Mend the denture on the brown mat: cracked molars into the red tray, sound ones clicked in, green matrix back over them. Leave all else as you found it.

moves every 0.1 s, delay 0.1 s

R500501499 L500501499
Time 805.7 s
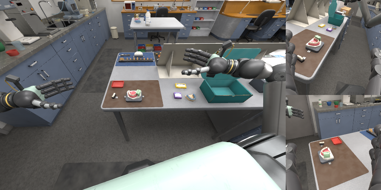C548 R547557352406508534534496594126t500425645i523574647m500574647r477574647e622601270 L415572320596507527528487405126t500576645i523426647m500426647r477426647e358584224

Ri500503499r500503499
Ri500511495r500511495
Ri500520489r500520489
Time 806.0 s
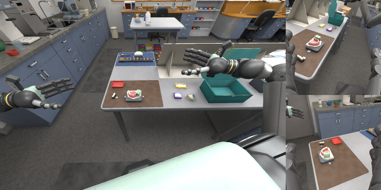C548 R547557352406508534534496594126t500425645i523575646m500574647r477575646e622601270 L415572320596507527528487405126t500576645i523426647m500426647r477426647e358584224

Ri500519489r500519489
Ri500516489r500516489
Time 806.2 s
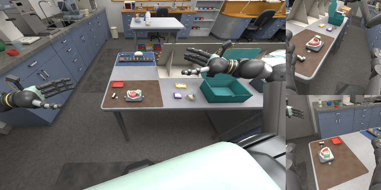C548 R547557352406508534534496594126t500425645i523588640m500574647r477588640e622601270 L415572320596507527528487405126t500576645i523426647m500426647r477426647e358584224

Ri500511491r500511491
Ri500507494r500507494
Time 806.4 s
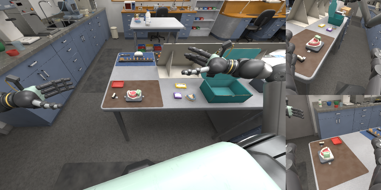C548 R547557352406508534534496594126t500424645i523597634m500574647r477597634e622601270 L415572320596507527528487405126t500576645i523426647m500426647r477426647e358584224

hold
hold
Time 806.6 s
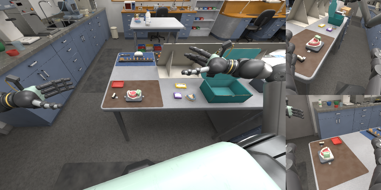C548 R547557352406508534534496594126t500424645i523602630m500574647r477602630e622601270 L415572320596507527528487405126t500576645i523426647m500426647r477426647e358584224

Li500498499r500498499
Li500490495r500490495
Li500486493r500486493
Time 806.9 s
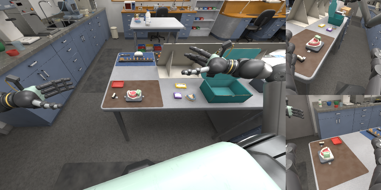C548 R547557352406508534534496594126t500424645i523602629m500574647r477602629e622601270 L415572320596507527528487405126t500576645i523425646m500426647r477425646e358584224

Li500481489r500481489
Li500485491r500485491
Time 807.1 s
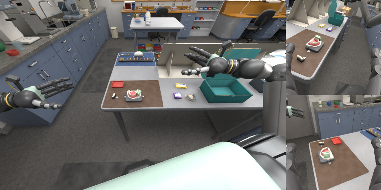C548 R547557352406508534534496594126t500424645i523602629m500574647r477602629e622601270 L415572320596507527528487405126t500576645i523415641m500426647r477415641e358584224

Li500488492r500488492
Li500491493r500491493
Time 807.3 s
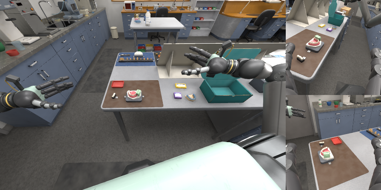C548 R547557352406508534534496594126t500424645i523602629m500574647r477602629e622601270 L415572320596507527528487405126t500576645i523405635m500426647r477405635e358584224

hold
hold
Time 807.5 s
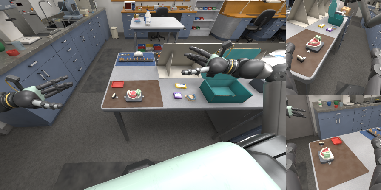C548 R547557352406508534534496594126t500424645i523602629m500574647r477602629e622601270 L415572320596507527528487405126t500576645i523399631m500426647r477399631e358584224

R501498499 L501498498
R501492499e501490502 L501492498e500491501
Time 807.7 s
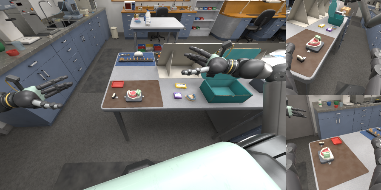C548 R547557352406508534534496594126t500424645i523602629m500574647r477602629e622601270 L415572320596507527528487405126t500576645i523398630m500426647r477398630e358584224

R500484498e500482501 L500484499e500482501
R500478498e501477502 L500478499e500477502
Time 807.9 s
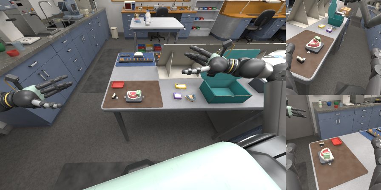C548 R548556352406508534534496594126t500424645i523602629m500574647r477602629e622602271 L415571320596507527528487405126t500576645i523398629m500426647r477398629e358586224

R500474498e502474504 L500474498e500478503
R500475499e502475504 L500475499e500478503
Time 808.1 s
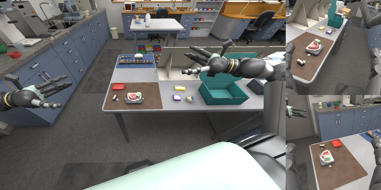C548 R547555351406508534534496594126t500424645i523602629m500574647r477602629e622602271 L415570320596507527528487405126t500576645i523398629m500426647r477398629e358585224

R500479499e501477502 L500480499e500478502
R501481499e501478501 L500481499e500478501
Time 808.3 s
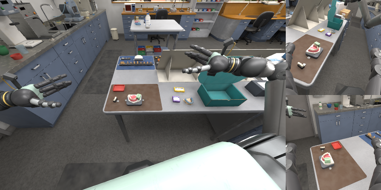C548 R547555352406508534534496594126t500424645i523602629m500574647r477602629e622601271 L415570320596507527528487405126t500576645i523398629m500426647r477398629e358585224

R501481499e501479501 L501481499e500479501
R500481499e501478502 L501481498e500479501
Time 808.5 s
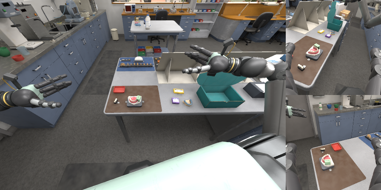C548 R548555351406508534534496594126t500424645i523602629m500574647r477602629e622601271 L415570320596507527528487405126t500576645i523398629m500426647r477398629e358585224

R500482499e500479501 L500482498e500480501
R500485498e499481499 L500485499e500480501
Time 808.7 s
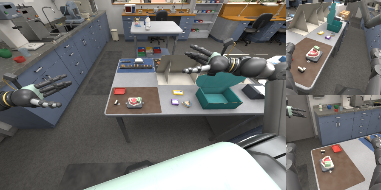C548 R547555352406508534534496594126t500424645i523602629m500574647r477602629e622601271 L415570320596507527528487405126t500576645i523398629m500426647r477398629e358585224

R500492498e499487499 L500493499e500486501
hold
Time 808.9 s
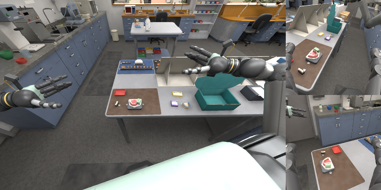C548 R547556351406508534534496594126t500424645i523602629m500574647r477602629e622602271 L415571320596507527528487405126t500576645i523398629m500426647r477398629e358585224

hold
hold
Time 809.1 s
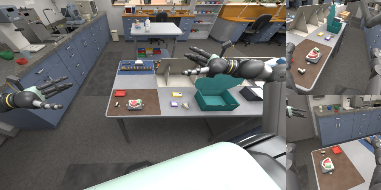C548 R547557351406508534534496594126t500424645i523602629m500574647r477602629e622601270 L415572320596507527528487405126t500576645i523398629m500426647r477398629e358584224

R501500499
hold
B500503497
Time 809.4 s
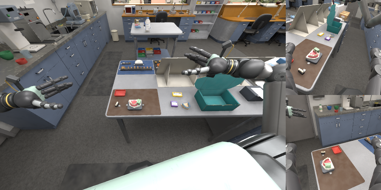C548 R547557351406508534534496594126t500424645i523602629m500574647r477602629e622601270 L415572320596507527528487405126t500576645i523398629m500426647r477398629e358584224

B500512490
B501522480
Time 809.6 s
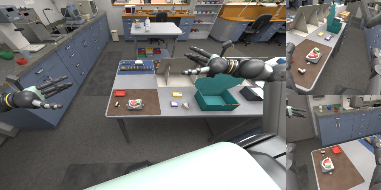C548 R547557351406508534534496594126t500424645i523602629m500574647r477602629e622601270 L415572320596507527528487405126t500576645i523398629m500426647r477398629e358584224

B501533470
B502542462
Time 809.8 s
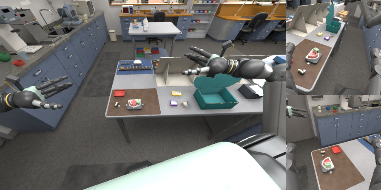C548 R547557351406507534534496594126t500424645i523602629m500574647r477602629e620601270 L415571320596507527528488405126t500576645i523398629m500426647r477398629e357584223

B502551454
B503557449
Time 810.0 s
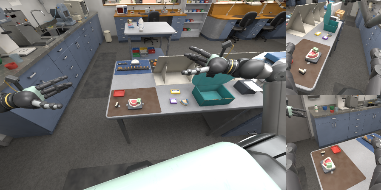C548 R547557351406507534533496594126t500424645i523602629m500574647r477602629e621601270 L414572320596507527528487405126t500576645i523398629m500426647r477398629e357584223

L500500499 B503561444
B504566439
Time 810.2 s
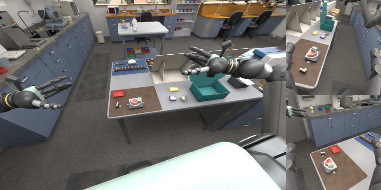C548 R547556351406508534533496594126t500424645i523602629m500574647r477602629e622601271 L415572320596507527528487405126t500576645i523398629m500426647r477398629e358584224

B505567438
B505567439
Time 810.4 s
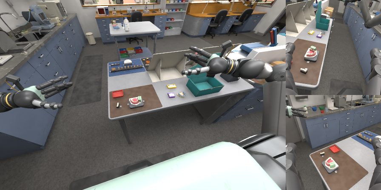C548 R547557352406507534534496594126t500424645i523602629m500574647r477602629e621601271 L415571320596507527528487405126t500576645i523398629m500426647r477398629e358585224

R499501500 B504566440
B503561444
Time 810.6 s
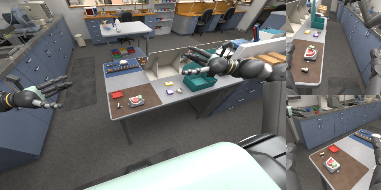C548 R547557352406508534534496594126t500424645i523602629m500574647r477602629e622601271 L415572320596507527528487405126t500576645i523398629m500426647r477398629e358585224

B503556448
B503551453
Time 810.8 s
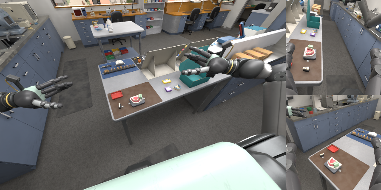C548 R548556352406508534534496594126t500424645i523602629m500574647r477602629e623601271 L415572320596506527528487405126t500576645i523398629m500426647r477398629e359585224

B502543461
B501533470
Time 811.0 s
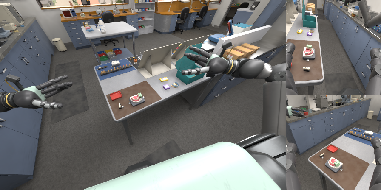C548 R547557352406508534534496594126t500424645i523602629m500574647r477602629e622601271 L415572320596507527528487405126t500576645i523398629m500426647r477398629e358585224

B501524478
B501514487
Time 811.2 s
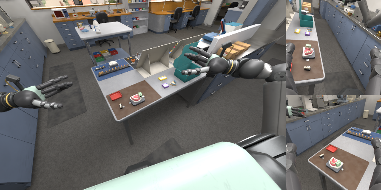C548 R548556352406508534534496594126t500424645i523602629m500574647r477602629e623601271 L415572320596506527528487405126t500576645i523398629m500426647r477398629e359585224

hold
hold
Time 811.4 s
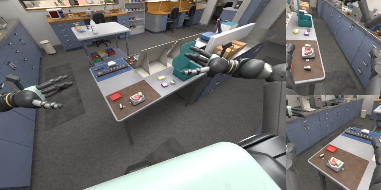C548 R548556352406508534534496594126t500424645i523602629m500574647r477602629e623601271 L416572320596506527528487405126t500576645i523398629m500426647r477398629e359585224

hold
hold
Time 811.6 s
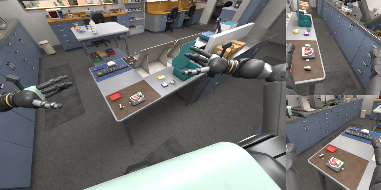C548 R548557352406508534534496594126t500424645i523602629m500574647r477602629e622601270 L415572320596507527528487405126t500576645i523398629m500426647r477398629e359585224

hold
hold
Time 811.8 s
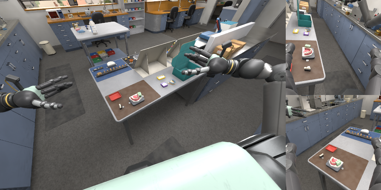C548 R547557351406508534534496594126t500424645i523602629m500574647r477602629e621601270 L415571320596507527528487405126t500576645i523398629m500426647r477398629e358585224

hold
hold
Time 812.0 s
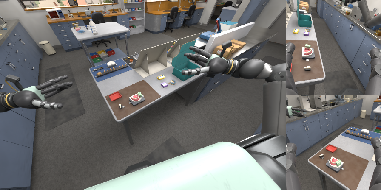C548 R547557352406508534534496594126t500424645i523602629m500574647r477602629e622601271 L415572320596507527528487405126t500576645i523398629m500426647r477398629e358585224

hold
R495507501499503499500t500503500m500497500 L507505507499496501500t500497500m500503500
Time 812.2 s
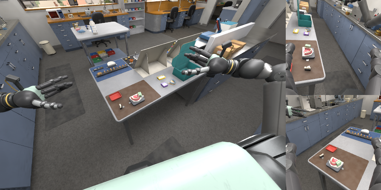C548 R547557352406508534534496594126t500424645i523602629m500574647r477602629e622601270 L415572320596507527528487405126t500576645i523398629m500426647r477398629e358585224

R489514503498505498500t500507500m500494500 L514510515497492502500t500493500m500507500
R484521505497508497500t500509500m500491500 L519514523496489504500t500491500m500509500
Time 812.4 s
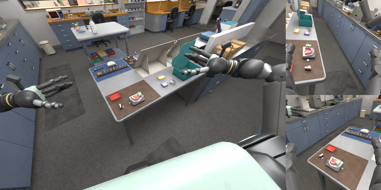C548 R547558352407508535535496594126t500425645i523602629m500573647r477602629e621602270 L416572321595508530530487406126t500575645i523398629m500427647r477398629e359586224

R481525507496510496500t500510500m500490500 L522516529495486505500t500490500m500510500
R478527508495512496500t500509500m500490500 L523518531495484505500t500491500m500510500
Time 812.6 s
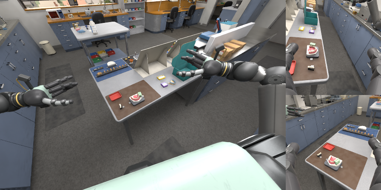C548 R543562353409511540540497592118t500431645i523602629m500567647r477602629e620603269 L420575326592511536538485409118t500569645i523398629m500433647r477398629e361590225

R477526509495512496500t500508499m500490499 L523518531495482505500t500492500m500510500
R476526508495512495500t500506499m500489499 L521518530494482505500t500494500m500511500
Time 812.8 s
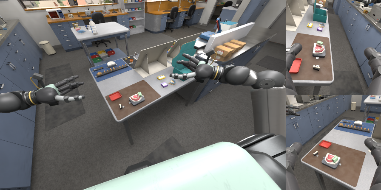C548 R539568356413516547548499588106t500437646i523602629m500560647r477602629e619606268 L425579333587516546548483414106t500563646i523398629m500439647r477398629e363594228

R477525508495512495500t500506500m500489500 L519517528494483505500t500494499m500511500
R477525508495512495500t500507500m500489500 L517517527494482506500t500494499m500511500
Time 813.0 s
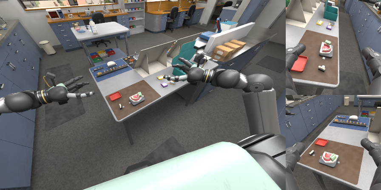C548 R533573358418521554555501583095t500441645i523602629m500554646r477602629e618607269 L430583341580521556560481422096t500559646i523398629m500446647r477398629e365597230

R478525508495512496500t500508500m500489500 L516517525495482506500t500493500m500511500
R481521507496510497500t500509500m500489500e480514520 L512514519496485505500t500492500m500511500
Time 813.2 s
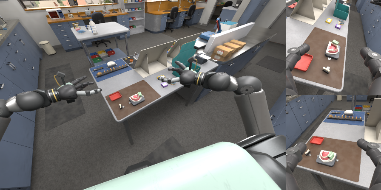C548 R529579360424526560562502578086t500444645i523602629m500547647r477602629e617607271 L433587347572527564570480431086t500556645i523398629m500453647r477398629e367600234

R485518505496508497500t500509500m500489500e452536527 L509512513496489504500t500491500m500512500
R486515505497507497500t500509500m500495500e424548532 L507510511496490503500t500491500m500511500
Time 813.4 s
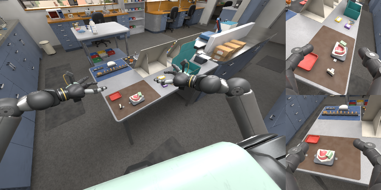C548 R524584362430529565568503573074t500448645i523602629m500540646r477602629e614610274 L436590352563531571578481440075t500552645i523398629m500459647r477398629e369602237

R483517505497508497500t500509500m500496500e420540529 L508512512496489503500t500491500m500505500e521518521
R478523507496510496500t500509500e439524520 L509515515496486504500t500491500m500504500e545538532
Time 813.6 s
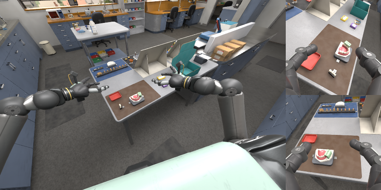C548 R522587363434532568572504569064t500453645i523602629m500535646r477602629e598621279 L437592354557535574582481446063t500547645i523398629m500466647r477398629e371603240

R477528509495511495500t500509499e458513512 L511517516495484505500t500491500e564545538
R478529509495511495500t500502499m500494499e468508507 L511517514494483506500t500490500e570539537
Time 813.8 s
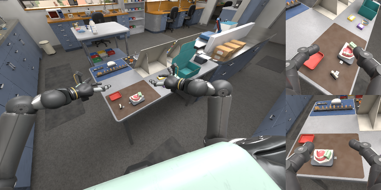C548 R518591365439536571577504564058t500458645i523602629m500534647r477602629e584627283 L439595358548539579587481455057t500542645i523398629m500468647r477398629e380610246

R478529508495512495500t500511498i500497503m500480495r500497503e480505503 L511518511494483506500t500498499m500506499e568528531
R477529509495512495500t500502500i500501500m500501500r500501500e488504496 L509519509494483506500t500489498i500504503m500518495r500504503e556518523
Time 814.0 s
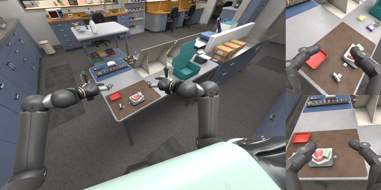C548 R513598367447541574582503557053t500462645i523602629m500532646r477602629e576629283 L441598361537544582593483467050t500537645i523398629m500470647r477398629e395620253

R480528507496510496500t500502501e484509485 L507517507494484506500t500498500i500499500m500499500r500499500e539510514
R483525505497508497500t500499501e484511478 L506515504495487505500t500497500i500499499r500499499e528507508
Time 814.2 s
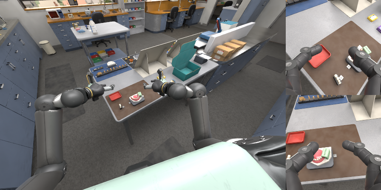C548 R507604370455545577587502550039t500466644i523602630m500523644r477602630e573631282 L442602364525548584597486479041t500535645i523399630m500476645r477399630e407624257

R487520504498507498500m500504501e505504485 L505513502497489504500e519506503
R489518504498506498500e531491503 L505512501497490503500e512504499
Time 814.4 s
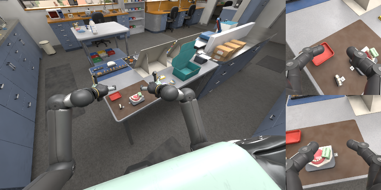C548 R504609371461549578590501544049t500465645i523602630m500532646r477602630e569633277 L443606365515552584599489490040t500532645i523398630m500474646r477398630e413626258

R489521505498506498500e549476525 L505513500496489503500e498500498
R488525506498507498500e548466541 L507516500496488504500e483494500
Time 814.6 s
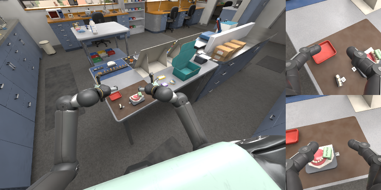C548 R501613372465551578591501540050t500465645i523601630m500533647r477601630e575632277 L444608366507555583600491497044t500532645i523398629m500471647r477398629e416627258

R488527506498508497500e531465546 L507519499496487504500e473488505
R487526505498507497500e514468544 L507522496495485505500e472481513
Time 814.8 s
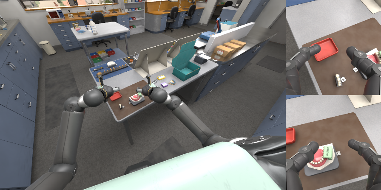C548 R498618373470553579593500536050t500465645i523601630m500533647r477601630e586625286 L445611366498557582600494507044t500532645i523398629m500470647r477398629e412626257

R488524504498506498500e502474535 L506522494495485505500e479479518
R491518502498504499500e496484524 L506521493495486504500e489482519
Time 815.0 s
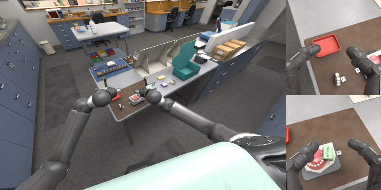C548 R496624375476556580595498531050t500465645i523601630m500533647r477601630e590617295 L447615365487560579598497518044t500532645i523398629m500470647r477398629e406622260

R493512499498503499500e494494513 L507519493496488503500
R497506498e494501504 L506514494497492503500
